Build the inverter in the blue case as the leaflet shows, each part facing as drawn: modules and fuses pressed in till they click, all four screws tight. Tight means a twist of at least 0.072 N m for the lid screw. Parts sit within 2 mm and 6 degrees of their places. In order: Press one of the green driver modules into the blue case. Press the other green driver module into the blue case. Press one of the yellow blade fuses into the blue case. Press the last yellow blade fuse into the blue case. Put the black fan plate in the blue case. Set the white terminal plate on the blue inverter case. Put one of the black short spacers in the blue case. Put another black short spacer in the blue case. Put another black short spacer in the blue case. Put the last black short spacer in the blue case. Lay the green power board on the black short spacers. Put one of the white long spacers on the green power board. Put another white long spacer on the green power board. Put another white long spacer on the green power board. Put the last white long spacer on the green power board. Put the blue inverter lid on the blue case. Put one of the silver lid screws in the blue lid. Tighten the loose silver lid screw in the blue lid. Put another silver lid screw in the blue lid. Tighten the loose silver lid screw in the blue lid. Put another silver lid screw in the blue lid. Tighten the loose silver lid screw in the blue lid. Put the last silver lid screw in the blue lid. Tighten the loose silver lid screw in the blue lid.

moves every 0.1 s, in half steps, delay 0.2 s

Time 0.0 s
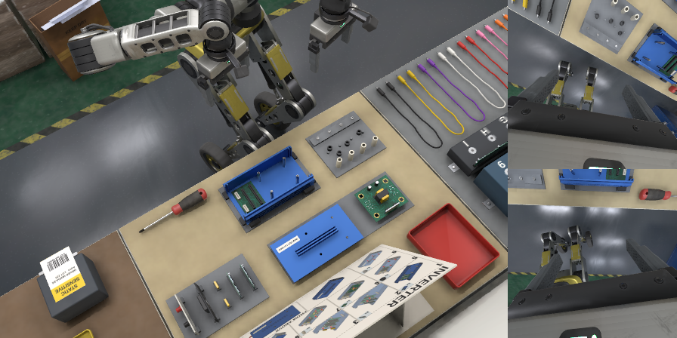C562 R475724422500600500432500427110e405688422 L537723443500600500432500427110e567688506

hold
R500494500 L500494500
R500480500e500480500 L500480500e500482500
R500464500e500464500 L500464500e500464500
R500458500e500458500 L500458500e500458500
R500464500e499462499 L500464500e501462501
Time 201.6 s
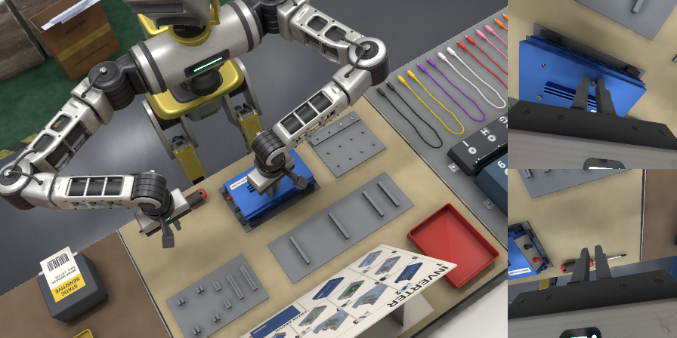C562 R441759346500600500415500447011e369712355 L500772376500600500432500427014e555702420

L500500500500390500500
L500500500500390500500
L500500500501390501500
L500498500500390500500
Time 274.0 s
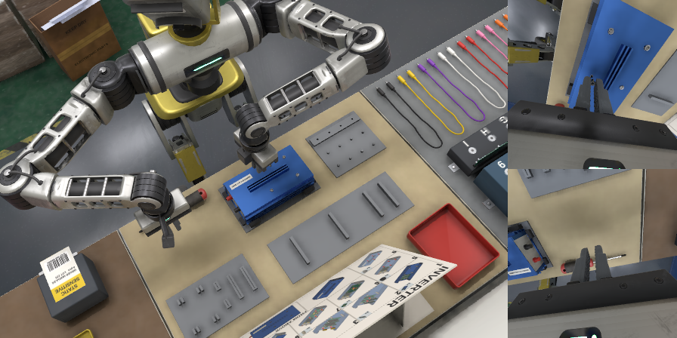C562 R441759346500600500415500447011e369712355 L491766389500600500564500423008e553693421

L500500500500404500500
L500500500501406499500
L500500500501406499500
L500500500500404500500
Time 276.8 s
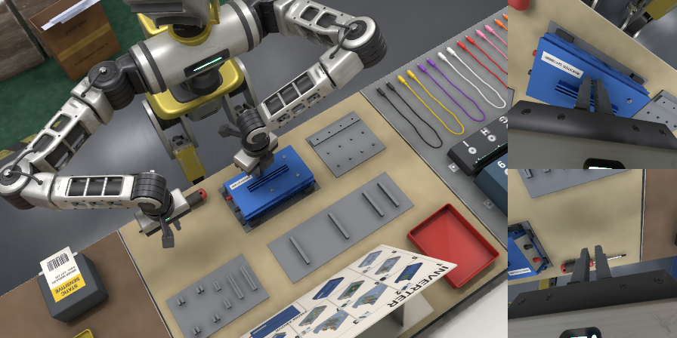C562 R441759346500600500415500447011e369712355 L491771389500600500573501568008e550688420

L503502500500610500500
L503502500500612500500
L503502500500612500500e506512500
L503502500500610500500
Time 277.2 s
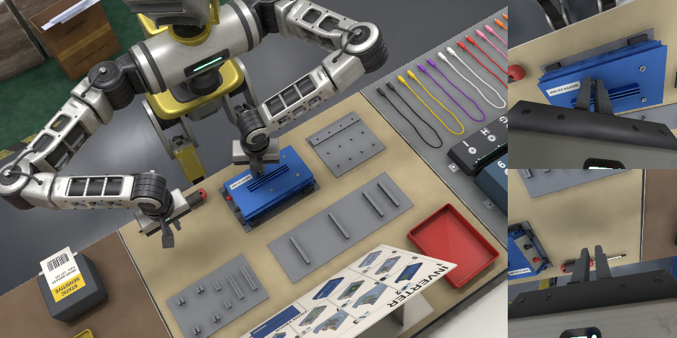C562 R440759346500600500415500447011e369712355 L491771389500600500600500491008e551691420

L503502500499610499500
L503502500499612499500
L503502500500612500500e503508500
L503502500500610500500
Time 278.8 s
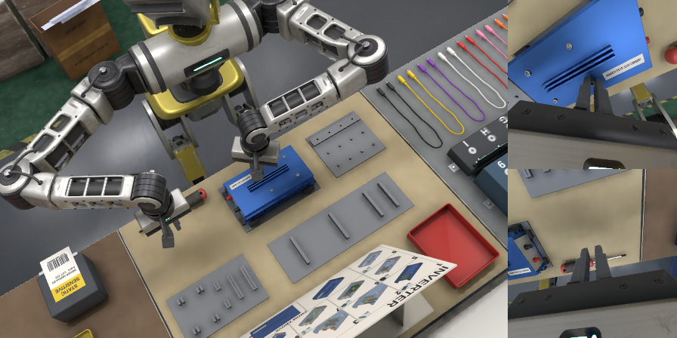C562 R441759346500600500415500447011e369712355 L491771390500600500404500527008e554701420

hold
L501502499500498500514
L501502499500498500506
hold
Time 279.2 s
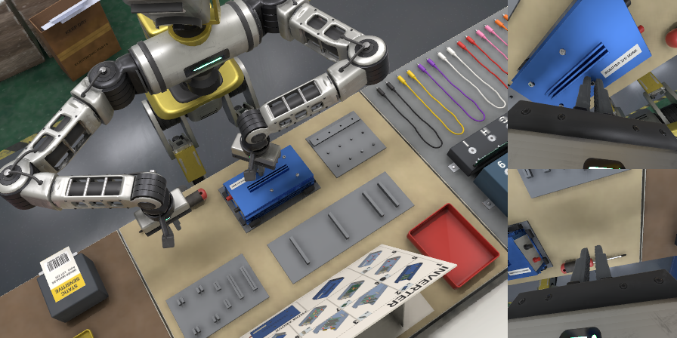C562 R441759346500600500415500447011e369712355 L491771390500600500407500537008e555701420

hold
L500500500500492500500
L500500500500454500500
L500500500500412500500e499486501
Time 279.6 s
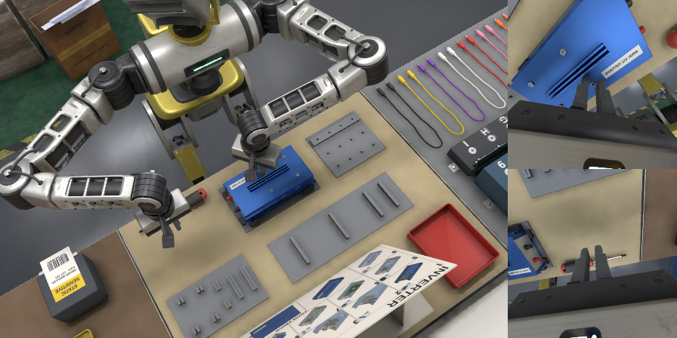C562 R441759346500600500415500447011e369712355 L491772389500600500407500536014e555701420

L500498500500394500500
L499498501500390500500
L500500500500390500500
L500500500500390500500
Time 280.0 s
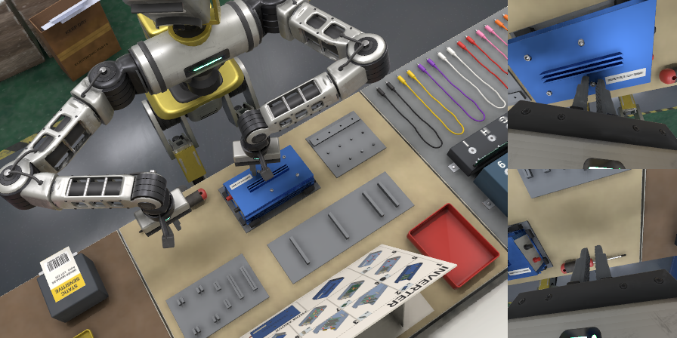C562 R441759346500600500415500447011e369712355 L491772389500600500402500482014e554699420

L500500500501390501500e499490501
L500500500501390501500
L500500500501390499500
L500500500501390499500
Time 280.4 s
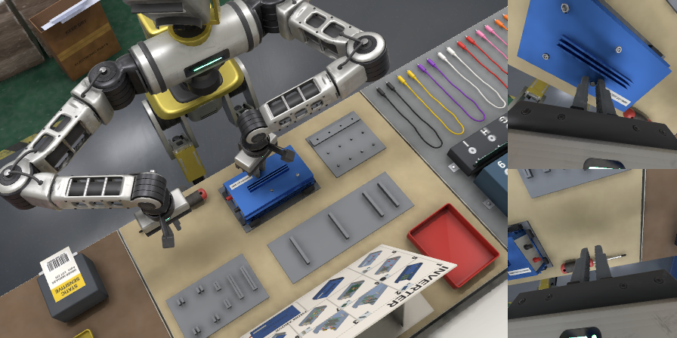C562 R441759346500600500415500447011e369712355 L491772389500600500447500415014e554698420

L500500500500390500500e496486501
L500500500500390500500
L500500500500390500500
L500500500500390500500
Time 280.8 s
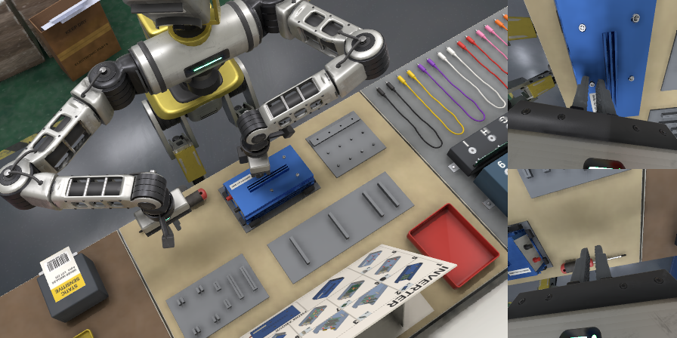C562 R441759346500600500415500447011e369712355 L491772389500600500528500404014e553695420

L500500500500390500500e494484500
L500500500500390500500
L500500500500390500500
L500500500500390500500
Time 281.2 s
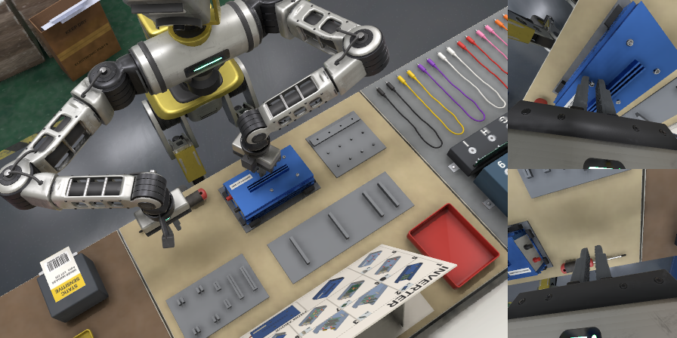C562 R441759346500600500415500447011e369712355 L491772389500600500590500456014e552693420

L500500500500390500500e489482499
L500500500500390500500
L500500500501390501500
L500500500501398501500
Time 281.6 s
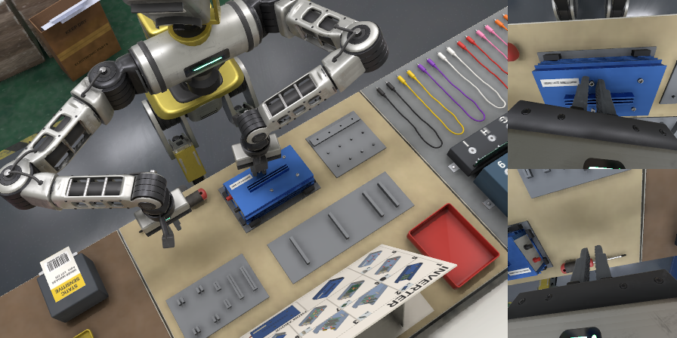C562 R441759346500600500415500447011e369712355 L491772389500600500593500538014e551689420

L500500500500436500500
hold
L500500500
L500500500500500500486
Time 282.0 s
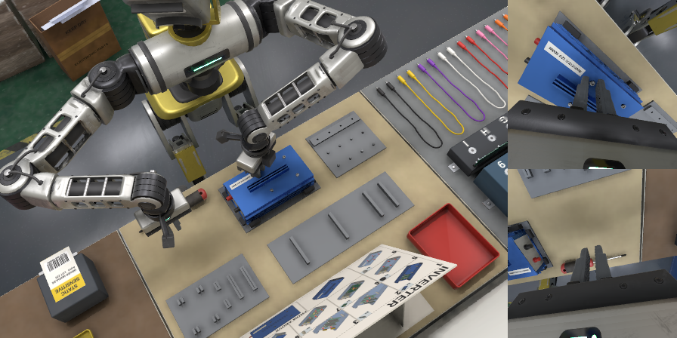C562 R441759346500600500415500447011e369712355 L491772389500600500548500588014e549687420

hold
hold
hold
L500500500501508499500
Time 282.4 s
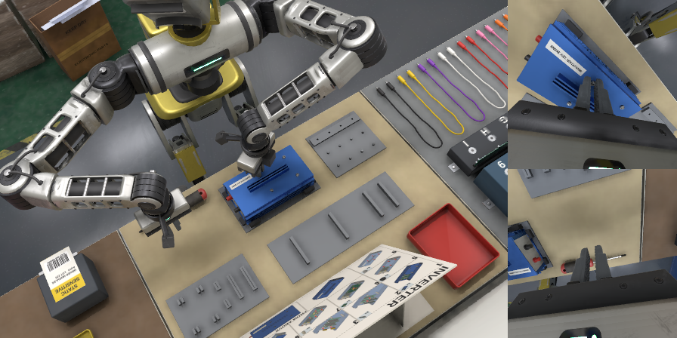C562 R441759346500600500415500447011e369712355 L491772389500600499546501589008e549687420

L500500500501546499500e501502499
L501500501500588500500
L501500501500606500500
L501500501500610500500
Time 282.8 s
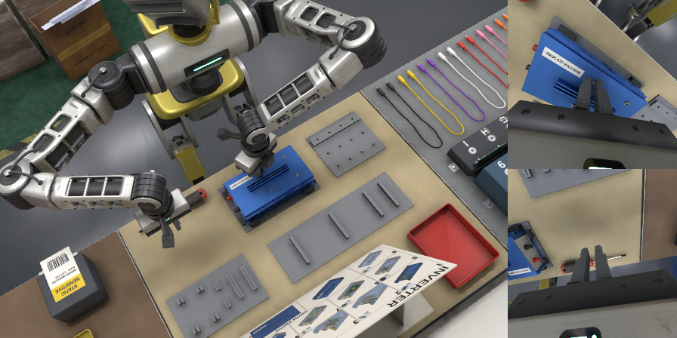C562 R441759346500600500415500447011e369712355 L491772389500600500566500575008e549687420

L501500501500610500500
L501500501500610500500e506510500
L501500501500610500500
L501500501500610500500
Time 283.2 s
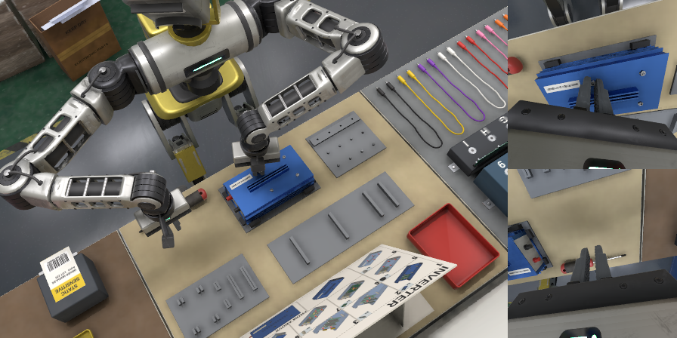C562 R441759346500600500415500447011e369712355 L491772389500600500600500501008e551691420

L503500503500610500500
L504500502500610500500
L504500502499610499500e504508502
L504500502499610499500
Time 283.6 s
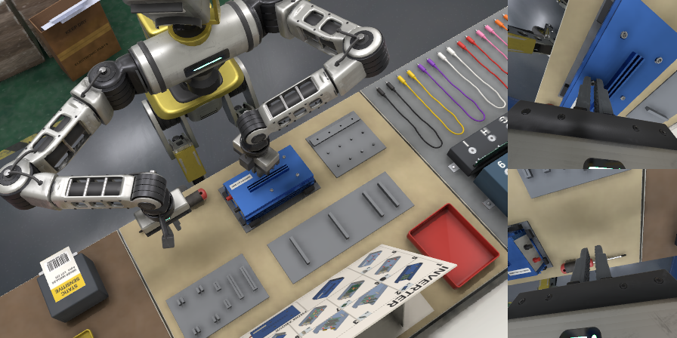C562 R441759346500600500415500447011e369712355 L491772389499600500568500427008e552694419

L504500502499610499500
L504500502500610500500
L503500500500610497500e501506499
L504500499500610497500
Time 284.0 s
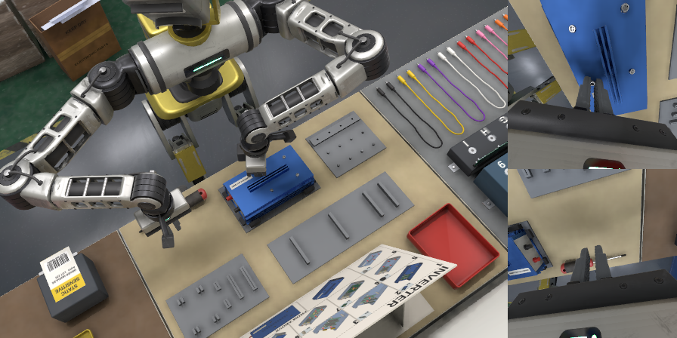C562 R440759346500600500415500447011e369712355 L490772389499600500491500400008e553697420

L504500499499610499500
L504500499500610500500e504506502
L504500499499610499500
L504500499499610499500
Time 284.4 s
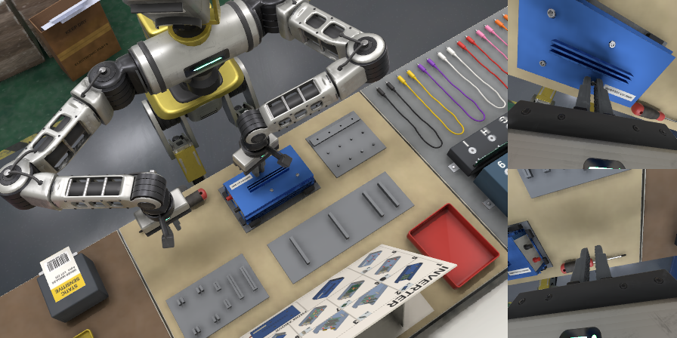C562 R441759346500600500415500447011e369712355 L491772390499600500420500440008e554699420

L503500497499610499500
L501500499499602499500
L501500499500562500500
L501500499500522500500
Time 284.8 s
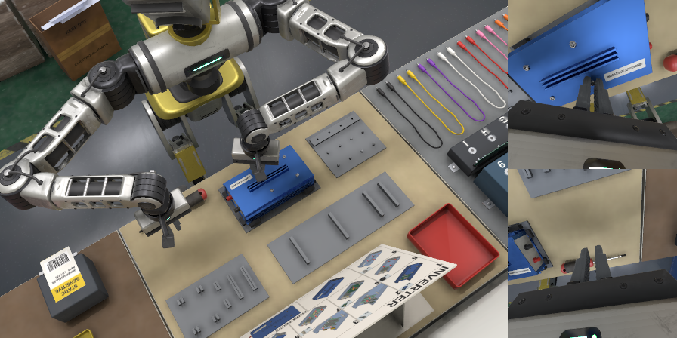C562 R441759346500600500415500447011e369712355 L491772390500600500402500519008e555701419

Le497492500
hold
hold
L501500499499500499515
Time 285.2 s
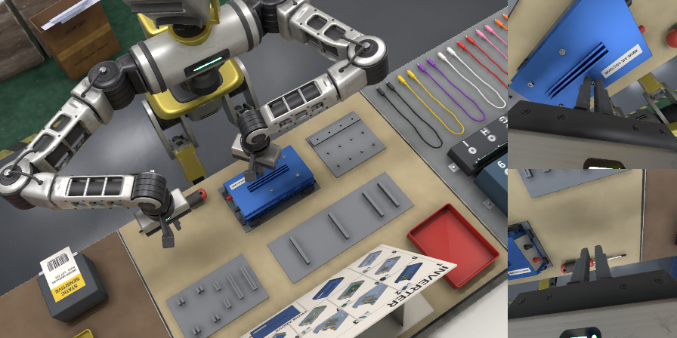C562 R441759346500600500415500447011e369712355 L491772390500600500407500537008e555701420

L501500499499500499506
hold
hold
L500500500500492500500
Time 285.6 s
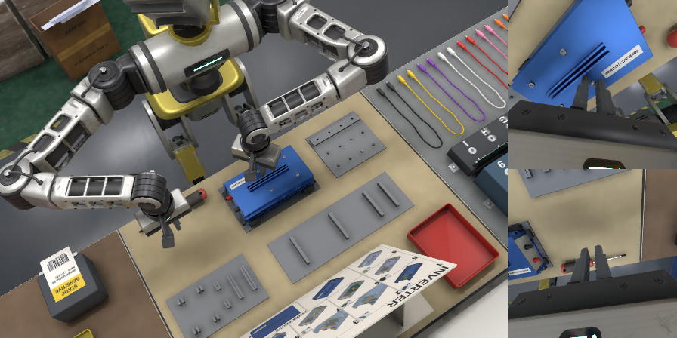C562 R441759346500600500415500447011e369712355 L491772389500600500407500537014e554700419

L500500500500454500500
L500500500501412501500
L500500500501394501500
L500500500500390500500
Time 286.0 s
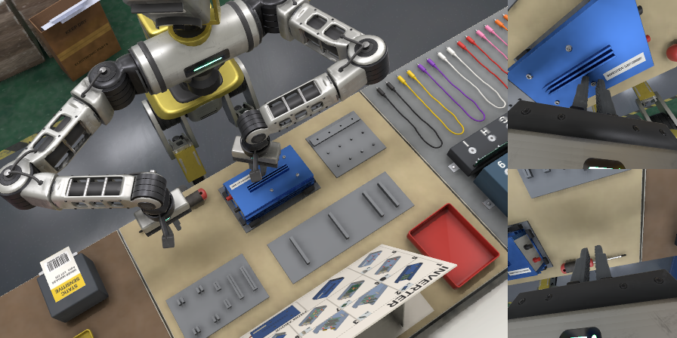C562 R441759346500600500415500447011e369712355 L491772389500600500401500513014e554700419

L500500500500390500500e494484500
L499500501500390500500
L500498500500390500500
L500500500500390500500
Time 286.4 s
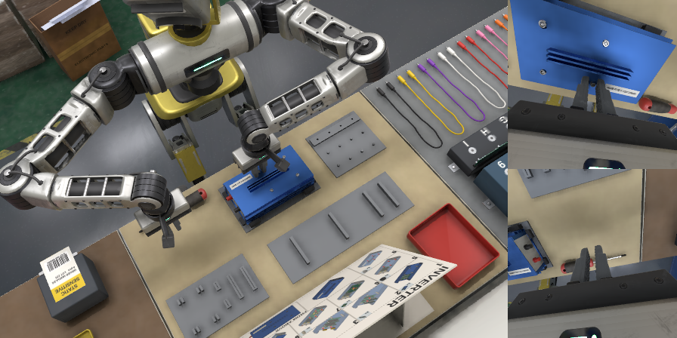C562 R441759346500600500415500447011e369712355 L491772389500600500423500436014e554699420

L500500500500390500500
L500500500500390500500
L500500500500390500500e494486500
L500500500501390501500
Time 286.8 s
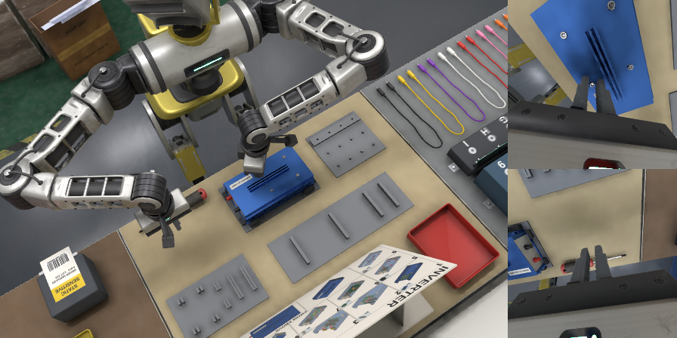C562 R441759346500600500415500447011e369712355 L491772389500600500496500400014e554697420

L499500501501390501500
L500498500500390500500
L500500500501390499500e490482498
L500500500501390499500
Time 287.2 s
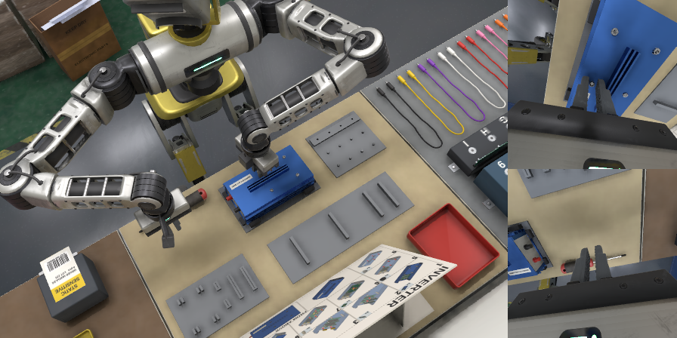C562 R441759346500600500415500447011e369712355 L491772390500600500572500430014e553695420

L500500500500390500500
L500500500500390500500
L500500500500390500500
L500500500500390500500e490480501
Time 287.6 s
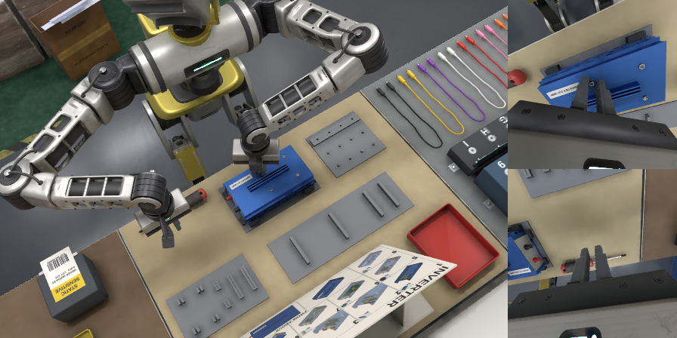C562 R441759346500600500415500447011e369712355 L491772389500600500600500507014e551691420

L500500500500390500500
L500500500500398500500
L500500500500436500500
hold
